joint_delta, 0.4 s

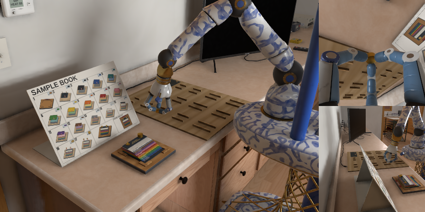R joints -27 35 15 102 -28 39 59, 484 286 848, 22 -2 -98, 98 1 22, 16, tips 0 -18 132, 13 7 132, -14 7 132. Torso joints 478. Base. Camera -313 1235 1492, 57 -69 -45, -77 -64 1

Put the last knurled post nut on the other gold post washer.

R387571497365502577570485t500505497i496496497m504495497 B500500500
